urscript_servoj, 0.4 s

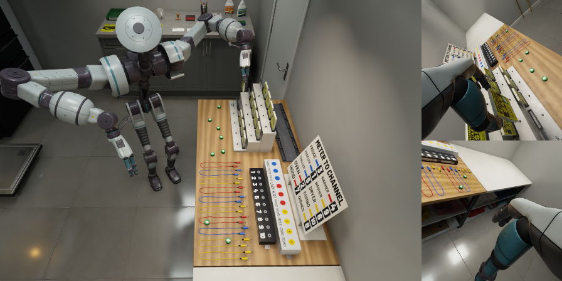R joints -4 115 22 135 64 -52 72, 578 -308 1097, 0 0 -100, 100 0 0, 119, tips 21 -14 152, 30 130 154, 6 130 155. L joints 103 129 -68 127 117 -62 -34, 335 587 1199, 9 12 -99, -87 50 -1, 45, tips 21 -14 153, 21 -103 154, 9 -56 79. Torso joints 485. Base. Camera 1521 -386 2194, -58 35 -73, 51 86 1
servoj([-0.0785, 2.0062, 0.3768, 2.3493, 1.1095, -0.9025, 1.2611]) # right
rq_move(0) # right
set_thumb([0.021, -0.014, 0.152]) # right
set_index([0.030, 0.130, 0.154]) # right
set_middle([0.006, 0.130, 0.155]) # right
servoj([1.8005, 2.2465, -1.1865, 2.2188, 2.0347, -1.0774, -0.6019]) # left
rq_move(159) # left
set_thumb([0.021, -0.014, 0.153]) # left
set_index([0.021, -0.103, 0.154]) # left
set_middle([0.009, -0.056, 0.079]) # left
set_torso([0.485])
set_base([0.000, 0.000, 0.0000])

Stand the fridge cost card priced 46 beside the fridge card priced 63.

servoj([-0.0744, 2.0053, 0.3766, 2.3500, 1.1113, -0.9044, 1.2593]) # right
servoj([1.8121, 2.2705, -1.4039, 2.2694, 1.9412, -0.9179, -0.6553]) # left
rq_move(193) # left
set_thumb([0.023, -0.034, 0.151]) # left
set_index([0.024, -0.082, 0.152]) # left
